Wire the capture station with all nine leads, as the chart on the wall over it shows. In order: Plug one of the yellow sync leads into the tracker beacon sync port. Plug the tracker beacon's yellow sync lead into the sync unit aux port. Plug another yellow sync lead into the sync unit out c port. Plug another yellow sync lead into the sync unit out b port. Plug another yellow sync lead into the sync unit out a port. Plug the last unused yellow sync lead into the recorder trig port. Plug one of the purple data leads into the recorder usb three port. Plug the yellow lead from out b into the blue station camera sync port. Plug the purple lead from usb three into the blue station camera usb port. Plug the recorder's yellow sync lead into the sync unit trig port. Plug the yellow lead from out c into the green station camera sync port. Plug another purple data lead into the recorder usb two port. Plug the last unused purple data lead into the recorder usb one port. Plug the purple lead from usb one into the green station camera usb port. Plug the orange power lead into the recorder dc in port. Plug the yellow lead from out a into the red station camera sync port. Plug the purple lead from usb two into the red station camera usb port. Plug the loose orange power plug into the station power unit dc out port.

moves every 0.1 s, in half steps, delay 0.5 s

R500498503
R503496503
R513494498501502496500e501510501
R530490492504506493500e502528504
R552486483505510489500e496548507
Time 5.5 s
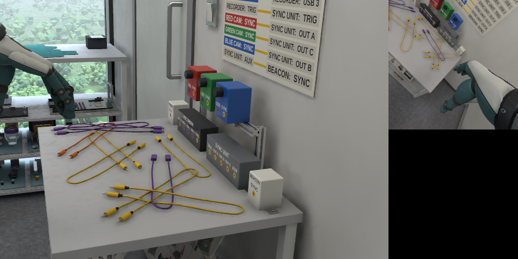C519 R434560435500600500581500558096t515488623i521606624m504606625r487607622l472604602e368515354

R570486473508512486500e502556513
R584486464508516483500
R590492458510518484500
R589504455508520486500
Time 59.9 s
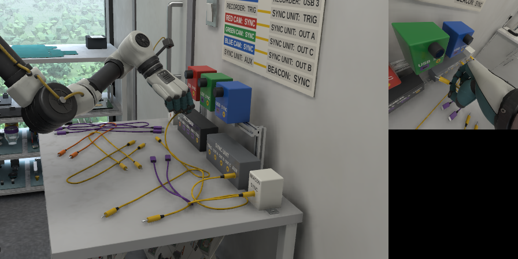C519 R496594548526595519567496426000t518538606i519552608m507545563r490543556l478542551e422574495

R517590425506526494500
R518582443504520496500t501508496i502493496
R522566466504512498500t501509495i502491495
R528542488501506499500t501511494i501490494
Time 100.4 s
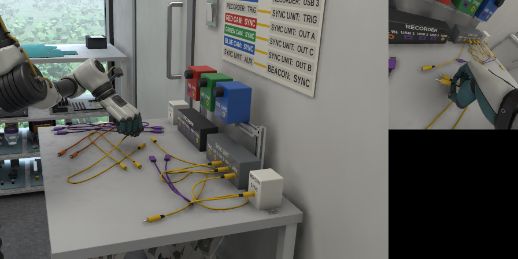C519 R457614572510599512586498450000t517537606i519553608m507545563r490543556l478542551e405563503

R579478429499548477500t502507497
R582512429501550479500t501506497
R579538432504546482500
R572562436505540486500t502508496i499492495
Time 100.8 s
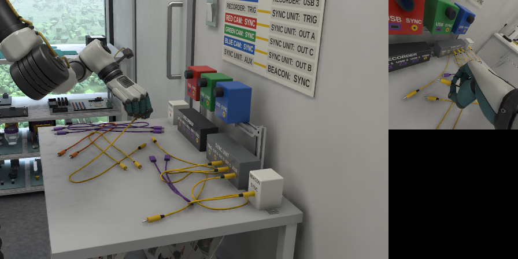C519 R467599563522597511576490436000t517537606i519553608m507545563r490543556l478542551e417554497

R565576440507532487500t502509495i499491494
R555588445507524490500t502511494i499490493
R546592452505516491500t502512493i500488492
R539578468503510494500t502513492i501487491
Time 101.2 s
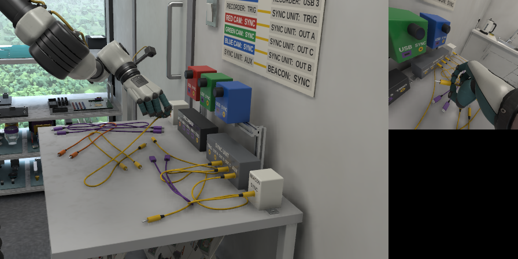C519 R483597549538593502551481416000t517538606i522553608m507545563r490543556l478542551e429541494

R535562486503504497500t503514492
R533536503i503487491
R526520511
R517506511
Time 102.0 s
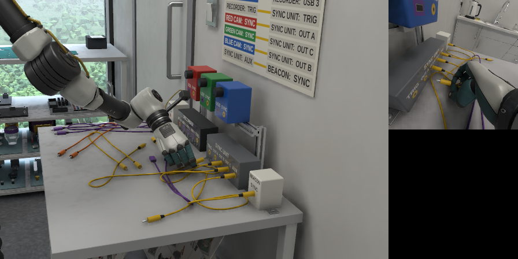C519 R504625534546589497527483405000t517538606i519552608m507545563r490543556l478542551e421554510

hold
R501494501
R507490501499502499500
R510490501
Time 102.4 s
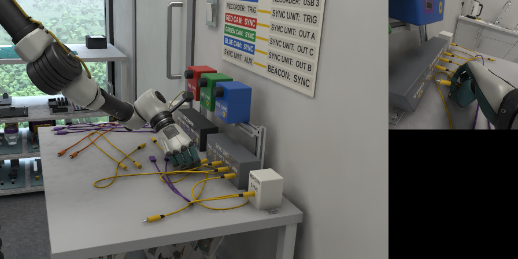C519 R505625535546589497527483405000t517538606i520553608m507545562r490543556l478542551e421555512

R509494503
R507496504
R507496504
R506496506
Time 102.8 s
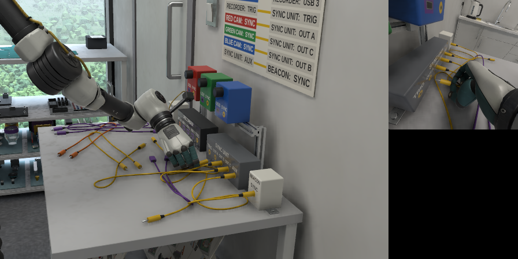C519 R506625535546589497527483405000t517537606i519553608m507545562r490543556l478542551e421554512

R504494504
R502492507m500500501
R502488510t502509496i502491495
R500488514t502510495i502490494
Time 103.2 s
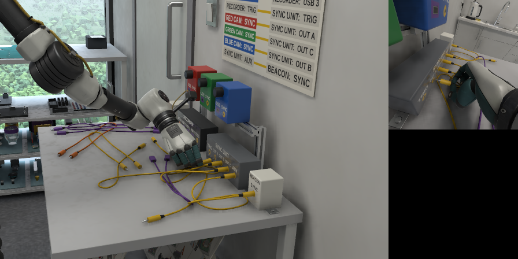C519 R508624535547588496526482405000t517537606i519553608m507545562r490543556l478542551e421554515

R500486514t503512494i503489493
R499486516i503487492
R499484516t503514493i503486491
R500486514
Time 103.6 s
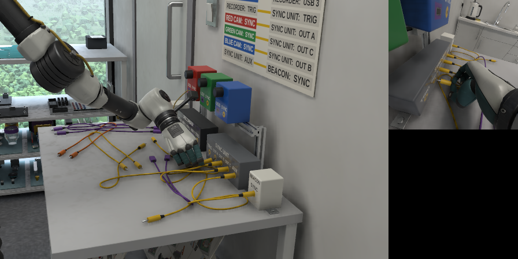C519 R508624536547588496526482405000t516537606i519553608m507545563r490543556l478542551e421554516

R503490511
Rt503514492
hold
hold
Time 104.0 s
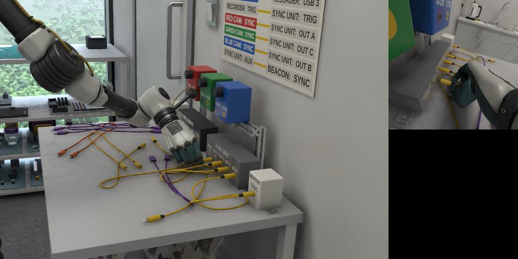C519 R508623537547588496526482405000t516538606i519553608m507545563r490543556l478542551e421554516

R499494501
R494496497
R489498495
R486498495t503512494i503488492
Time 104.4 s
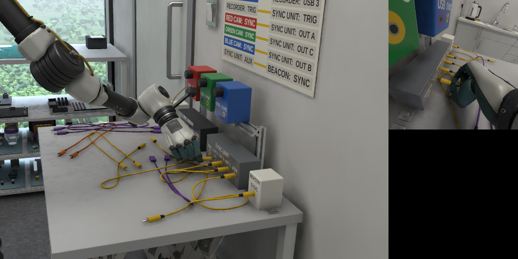C519 R507622538546588496526482405000t516538606i519553608m507545563r490543556l478542551e421554516

R486494498t503508496i502491495m500500499
R489494497t502506497i501493496
hold
R499496499
Rm500500501
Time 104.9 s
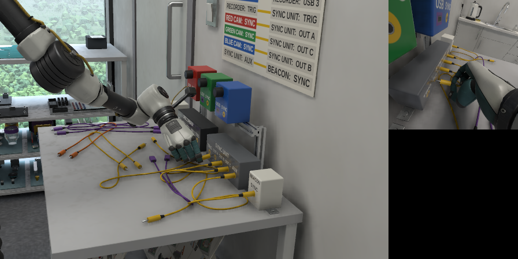C519 R507622537547588496526482405000t516538606i519552608m507545563r490543556l478542551e421554513

hold
R499496501
hold
hold
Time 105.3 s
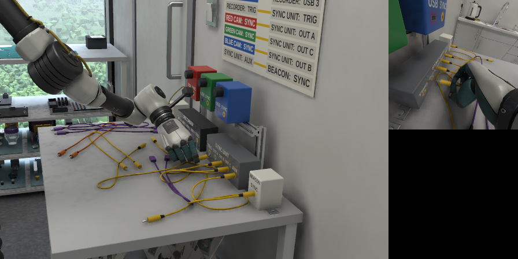C519 R505622537547588496526482405000t516537606i519553609m507545562r490543556l478542551e421554512

R497500494
R500504489501498501500
R503502491
R506498497
R503496503
hold
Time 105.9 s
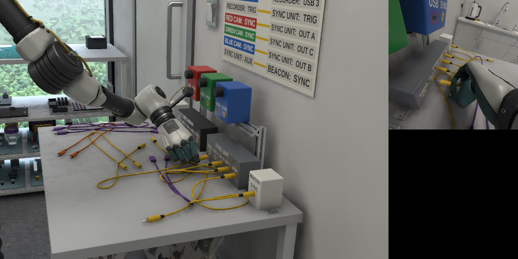C519 R505622537547588496526482405000t516537606i519553609m507545563r490543556l478542551e421554512

hold
hold
R501496501
R503496503499502499500
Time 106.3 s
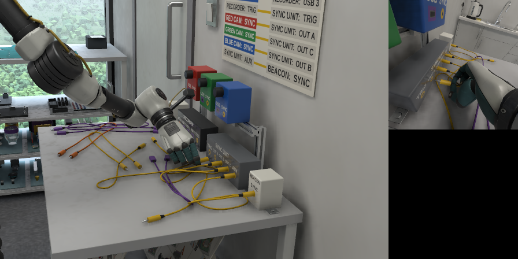C519 R506623535546589497527483405000t516537606i519553609m507545563r490543556l478542551e421554512

R506494503
R504494504
R506494503
R504496504
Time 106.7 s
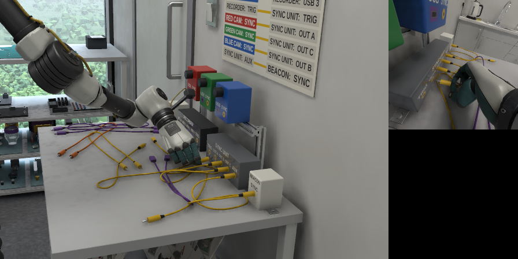C519 R506623536546589497527483405000t516537606i519553609m507545563r490543556l478542551e421554512

R503494506
R500490508
R497488511
R498488514t503508496i502491495
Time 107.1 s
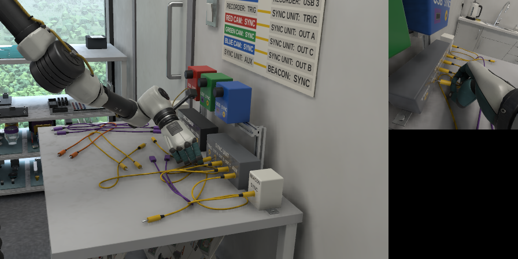C519 R508623536546588496526482405000t516537606i519553609m507545563r490543556l478542551e422554514

R497490511t503510495i502490493
R499492507t503511494i503489492
Rt503513493i503488491
Rt503514493i503487491
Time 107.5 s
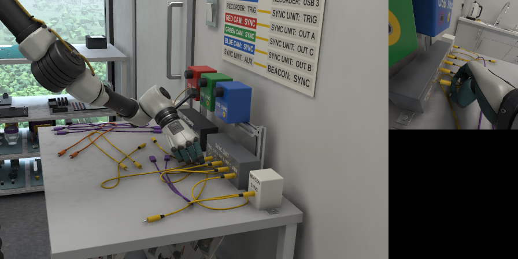C519 R509622537546588496526482405000t516537606i519553609m507545563r490543556l478542551e422554516

R500494503t503514492i503486491
hold
Rt503514492
Rt504517490i504484488
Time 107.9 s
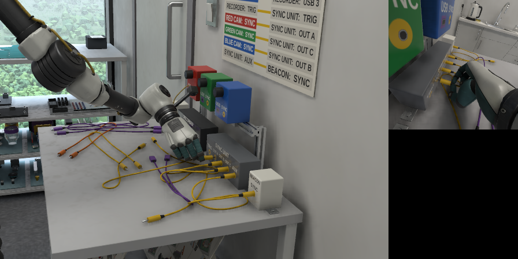C519 R508622539546588496526482405000t516538606i519553608m507545563r490543556l478542551e422554516

R503496503t505524483i506478481
R507496504t505525482i506477480
R510494504
R510494507
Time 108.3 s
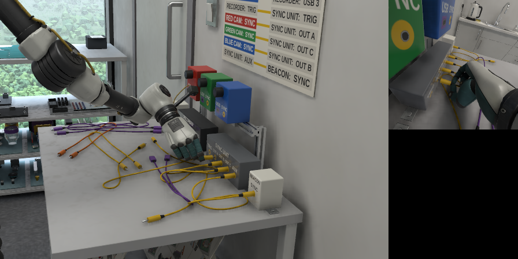C519 R508622539546589496526482405000t516538606i519553608m507545563r490543556l478542551e422554516

R510492510
R510492512
R512490514
R513490515
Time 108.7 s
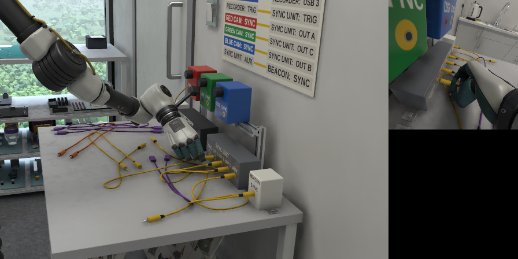C519 R509622539546589496526482405000t516539606i519553608m507545563r490543556l478542551e422554518

R513488518
R516486518
R520486519
R522486521
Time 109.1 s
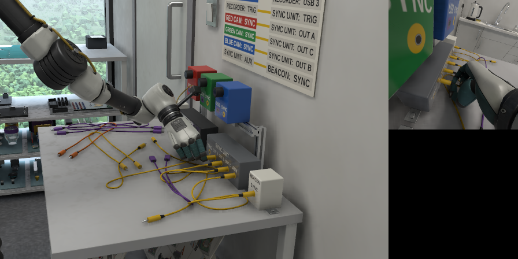C519 R510622539546589496526482405000t516539606i519553608m507545563r490543556l478542551e422554520

R522486521
R520486519
R513490512
R503492506
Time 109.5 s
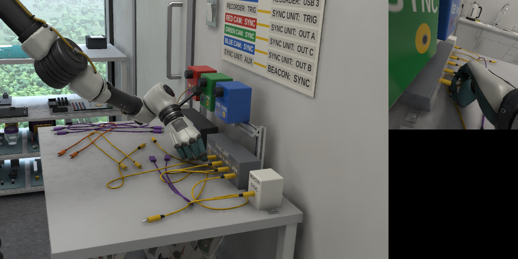C519 R511622539546589495525482405000t515539606i519553608m507545563r490543556l478542551e422554523

R499494504
R496496504
R497494506
hold
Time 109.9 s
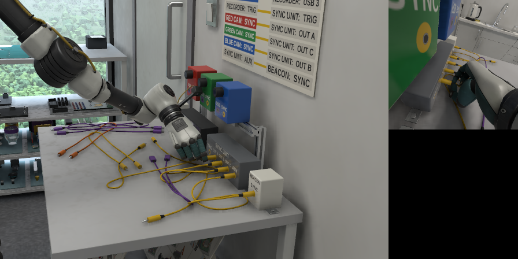C519 R511622539546589496525482405000t515540605i519553608m507545563r490543556l478542551e422554524

R502492507
hold
R500494506
R500494506
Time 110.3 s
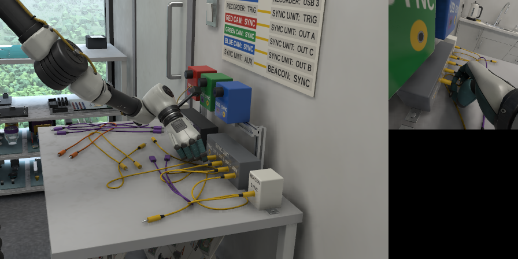C519 R511622539547588496526482405000t515540606i519553608m507545563r490543556l478542551e422554520

hold
Rt505522484i505478482m500499501r500500501l500500501
Rt504512492i503489491m500499504r500499502l501498502
Rt502498499i500503498m500499508r500499505l501499504
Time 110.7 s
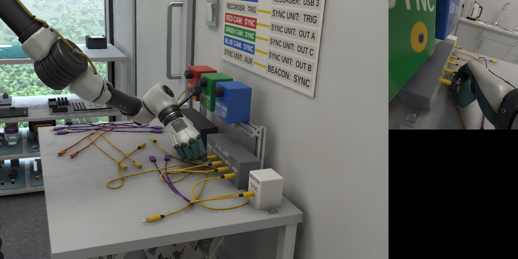C519 R511622539546589496526482405000t515539606i519553608m507545563r490543556l478542551e422554520

Rt502494501i499508500m499499509r500498505l500498504
Rt502493502i499508500l500499503
Rt501493502i499506501r500500502
Rt501498500i500502500m500500502r500500502l500500502
Rt500500499i500499500
R494492500r500500502
R490488499r500500502l501500502
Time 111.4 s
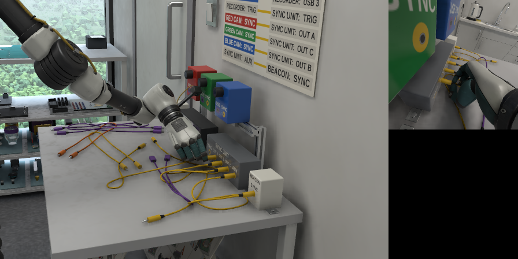C519 R511622540547588497526482405000t517536606i518559607m506544572r490541561l478540555e422554521

R480478495
R466468489
R456460485r500499501l500499501
R450460483
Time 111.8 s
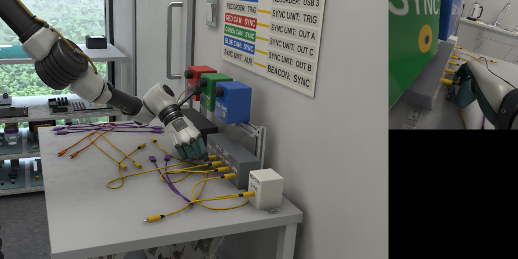C519 R511622540547588496526482405005t518532606i518562608m506543574r490541563l478540557e422554521

R457468487
R474482492
hold
hold
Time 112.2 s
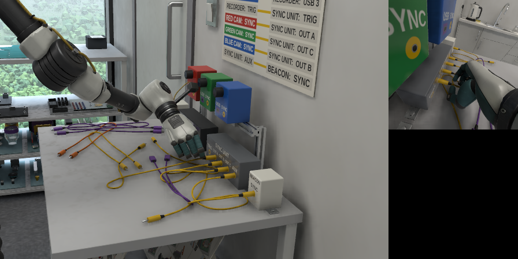C519 R506618539547588497526482405005t518532606i518561608m506543574r490541565l479540559e423552509

hold
R497496503
R497496503499498501500t500499501i500501500
R499496504499492507500
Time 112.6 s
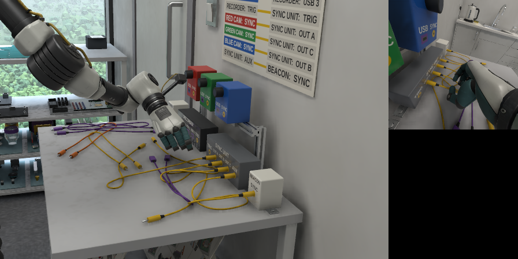C519 R500613536547588497526482405005t518533606i518561608m506543574r490540566l478539560e425549502

R500496506497484511500
R500496508495472520500t500499500
R502496510492464526500
R503494511489454534500
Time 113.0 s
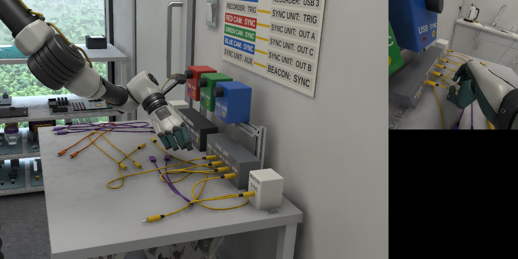C519 R500613537546588496526482405005t518533606i518562608m506543574r490540566l478539560e425549502

R502492513487448540500
R500492514484442543500
R495496514484442543500
R492496514485442544500
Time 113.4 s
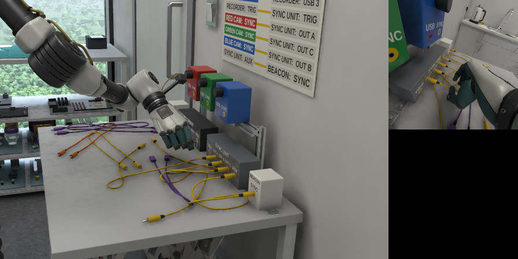C519 R500613538537593500541483410006t518531607i518563608m506543574r490540566l478539560e428545498

R489496514487444543500
R489496514490442543500
R485498513491442541500
R483498512494440541500
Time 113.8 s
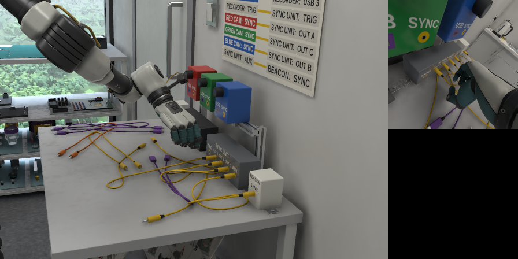C519 R500613540511599500573492433006t518531606i518563608m506543574r490540566l478539560e435533494

R482498513495438540500
R480498512499438538500
R478498512502438535500
R476496508504438531500
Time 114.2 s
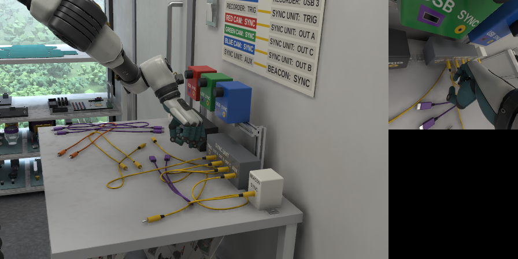C519 R497613543483598490593513466006t518531606i518563608m506543574r490540566l478539560e441522495

R475496509505440527500
R475496506508440524500
R475496506509438522500
R476496502508436521500
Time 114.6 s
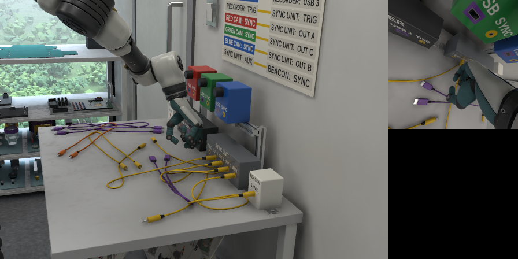C519 R493614545464591477592538505006t518531606i518563608m506543574r490540566l478539560e444517497

R475494503508436518500
R473496502509434517500
R473494502509434517500
R470496499510432515500
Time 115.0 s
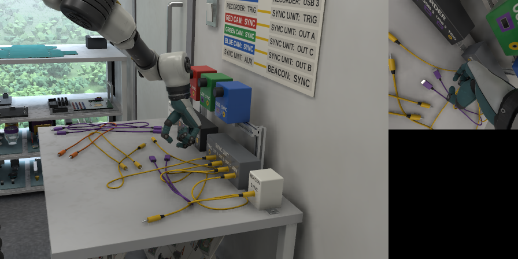C519 R488614546460585465574552542006t518531606i518563608m506543574r490540566l478539560e445515499

R469496498510430515500
R469496498509428514500
R469498498510428515500
R469500495512430514500
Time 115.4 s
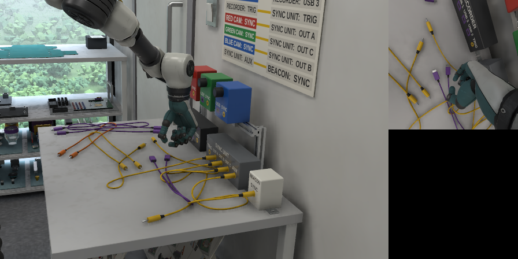C519 R484614546466583455546556569006t518531606i518563608m506543574r490540566l478539560e445515500

R470500494512428514500
R473498494512430514500
R474500495512430514500
R476500494512428514500
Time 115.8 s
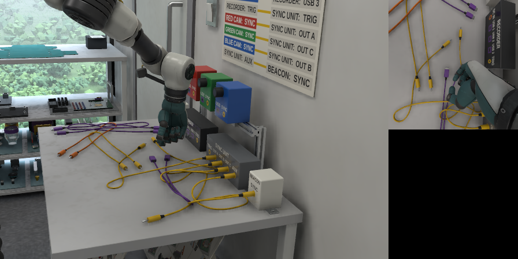C519 R479614546483583447497553585006t518531606i518563608m506543574r490540566l478539560e445517500

R477502492512430514500
R480502492513430515500
R481504493512430517500
R486502495512430517500
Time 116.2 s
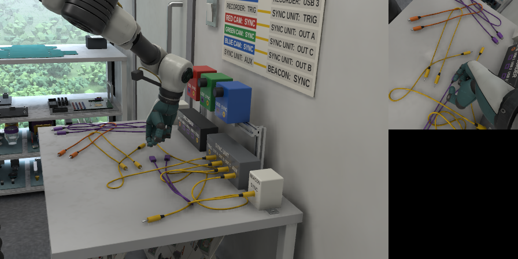C519 R474615545500587450452544576006t518531606i518563608m506543574r490540566l478539560e444520501

R486504495512430517500
R487504493513430518500
R486506495512432520500
R487504496510440518500
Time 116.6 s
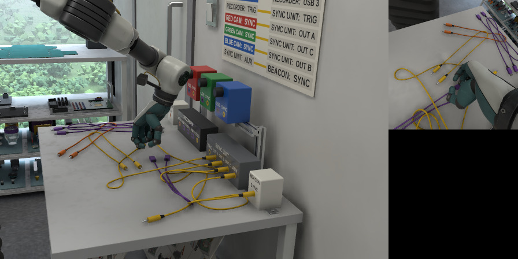C519 R471616544512591460421533552006t518531606i518563608m506543574r490540566l478539560e443523501

R490502499509452517500
R493500499507464513500
R493500499503474508500
hold
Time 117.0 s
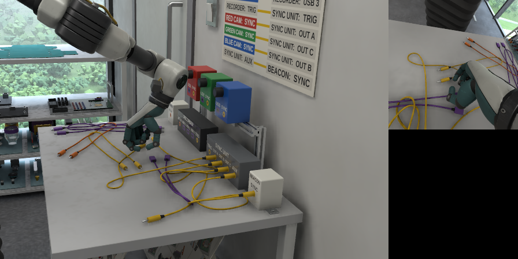C519 R469618543517595476403520511006t518531606i518563608m506543574r490540566l478539560e440529503

R496496502500496503500
R497496500500500500500
hold
hold
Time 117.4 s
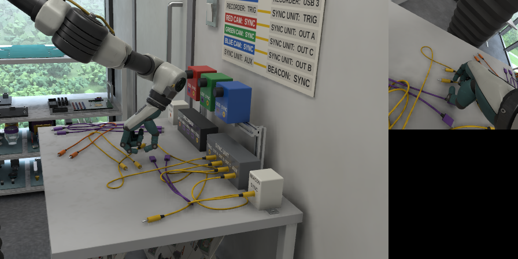C519 R467619543511599488404508475006t518531606i518563608m506543574r490540566l478539560e437535506

R492506500
R483516500500498500500
R477522501
R479522502
